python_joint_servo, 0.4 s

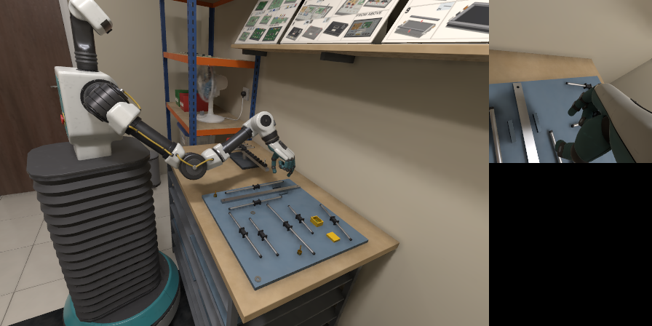R joints 43 25 81 -7 -97 45, 563 -480 129, 0 0 -100, 51 -86 0, 27, tips 15 17 124, 15 76 125, 6 44 74, -10 40 66, -21 39 60. Torso joints 329. Base. Camera -105 -1002 542, 60 68 -42, 77 -63 9
arm.servo_j([0.752, 0.438, 1.410, -0.116, -1.694, 0.784])
arm.gripper.move(0.027)
arm.move_thumb(0.015, 0.017, 0.124)
arm.move_index(0.015, 0.076, 0.125)
arm.move_middle(0.006, 0.044, 0.074)
arm.move_ring(-0.010, 0.040, 0.066)
arm.move_little(-0.021, 0.039, 0.060)
torso.move(0.329)
base.move(0.000, 0.000, 0.000)

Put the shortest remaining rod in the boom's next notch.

arm.servo_j([0.809, 0.582, 1.200, -0.107, -1.655, 0.950])
arm.move_thumb(0.015, 0.018, 0.124)
arm.move_little(-0.021, 0.040, 0.060)
